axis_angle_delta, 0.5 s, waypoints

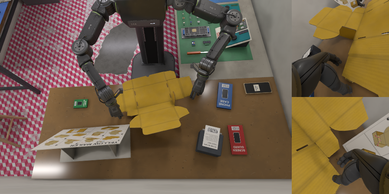R 634 -145 28, -27 -12 -96, 88 38 -30, 30, tips 13 18 105, 20 61 105, 5 61 105, -8 34 56, -18 33 51. L 502 311 19, 2 -1 -100, -93 37 -2, 67, tips 12 1 104, 20 -79 105, 6 -79 105, -8 -34 56, -18 -33 50. Base. Camera 966 147 1089, -37 -12 -92, -5 99 -11

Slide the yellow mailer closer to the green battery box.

right position: -1.8 -1.5 -1.3; rotation: -0.03 -0.07 -1.00 1.5; gripper: 3.0; thumb: 0.0 0.0 0.0; index: 0.0 0.0 0.1; middle: 0.0 0.0 0.0; ring: 0.0 0.0 0.0; little: -0.1 0.0 0.0
left position: -0.4 -2.1 -1.2; rotation: 0.08 -0.06 -1.00 1.3; gripper: 6.7; thumb: 0.0 0.0 0.0; index: 0.0 0.0 0.0; middle: 0.0 0.0 -0.1; ring: 0.0 0.0 -0.1; little: 0.0 0.0 0.0
base: 0.0 0.0 0.0
